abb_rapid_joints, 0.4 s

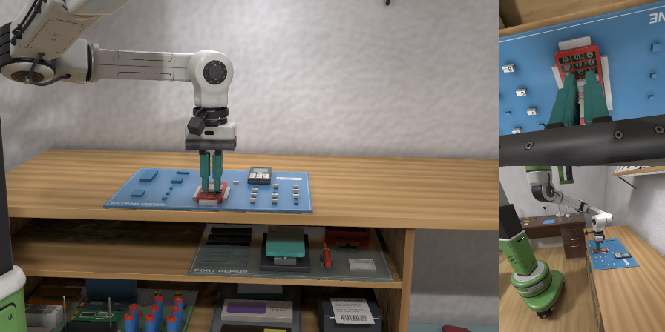R joints -68 68 106 116 -63 -86 -68, 667 21 35, 0 0 -100, -27 96 0, 12. Torso joints 446. Base. Camera -453 -466 366, 91 33 -23, 34 -94 1
MoveAbsJ [-67.8,67.5,105.9,116.2,-62.8,-86.5,-68.3], vmax, fine, tool0;
g_MoveTo 11.9;
Set_torso [446.0];
Set_base [0.0,0.0,0.0];

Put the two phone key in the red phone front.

MoveAbsJ [-67.8,67.4,106.1,116.0,-62.6,-86.3,-68.1], vmax, fine, tool0;
g_MoveTo 9.9;
